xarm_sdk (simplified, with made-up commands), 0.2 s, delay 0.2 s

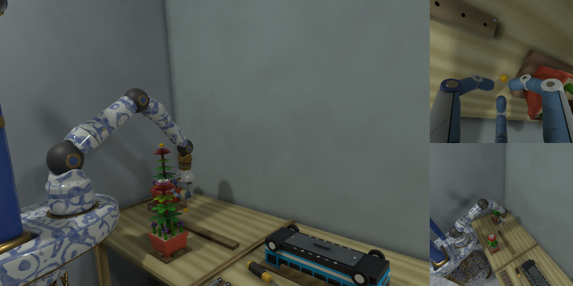R 590 -43 86, 3 15 -99, 39 91 15, 28, tips 0 -22 132, 19 11 133, -19 11 133. Base. Camera -501 -929 599, 83 53 -18, 53 -85 -6
arm.set_servo_cartesian([590.1, -42.6, 86.3, 171.6, -1.5, 157.2])
arm.set_gripper_position(167)
arm.move_thumb(0.0, -22.0, 132.4)
arm.move_index(19.0, 10.6, 132.6)
arm.move_middle(-19.3, 10.8, 132.6)
base.move(0.0, 0.0, 0.0)

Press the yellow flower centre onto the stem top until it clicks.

arm.set_servo_cartesian([620.6, -25.2, 40.7, 171.2, -0.1, 166.7])
arm.set_gripper_position(166)
arm.move_thumb(0.0, -21.8, 132.4)
arm.move_index(19.2, 10.7, 132.8)
arm.move_middle(-19.4, 10.9, 132.5)
base.move(-0.2, -0.1, 0.0)
